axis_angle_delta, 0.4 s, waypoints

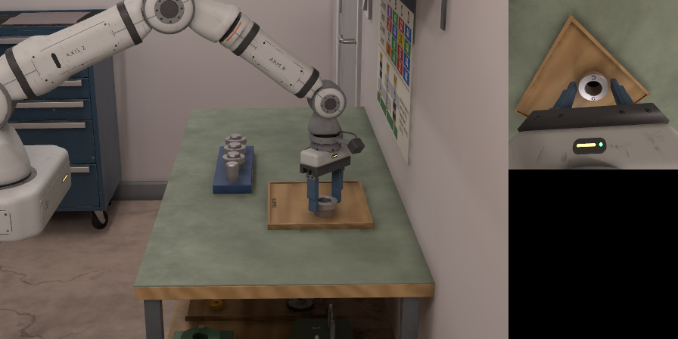R 729 97 39, -1 0 -100, -69 -72 1, 65. Base. Camera 623 -1590 703, -2 94 -33, 100 2 -2

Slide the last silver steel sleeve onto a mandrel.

position: -0.1 0.0 -0.6; rotation: 0.50 -0.87 0.08 0.5; gripper: 4.5
base: 0.0 0.0 0.0
